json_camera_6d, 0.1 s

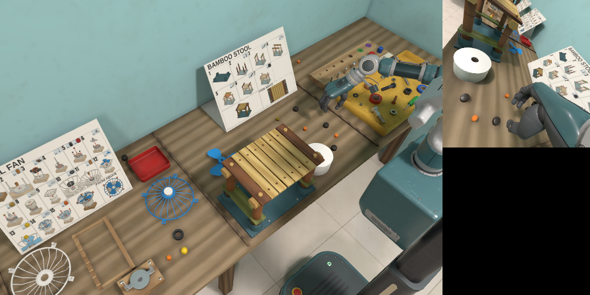R 446 -161 1463, 0 61 79, -99 13 -9, 33, tips 15 23 124, 24 71 125, 6 71 125, -10 40 66, -21 39 59. Base. Camera 1181, 0 -61 -80
{"arm": {"position": [0.446, -0.161, 1.463], "rotation": [0.161, 0.782, -0.602, -0.987, 0.130, -0.095], "gripper": 0.033, "thumb": [0.015, 0.023, 0.124], "index": [0.024, 0.071, 0.125], "middle": [0.006, 0.071, 0.125], "ring": [-0.010, 0.040, 0.066], "little": [-0.021, 0.039, 0.059]}, "base": [0.000, 0.000, 0.000]}

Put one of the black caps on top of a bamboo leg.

{"arm": {"position": [0.449, -0.139, 1.499], "rotation": [0.150, 0.786, -0.600, -0.989, 0.118, -0.094], "gripper": 0.033, "thumb": [0.015, 0.023, 0.124], "index": [0.024, 0.071, 0.125], "middle": [0.006, 0.070, 0.125], "ring": [-0.010, 0.040, 0.066], "little": [-0.021, 0.039, 0.059]}, "base": [0.000, 0.000, 0.000]}
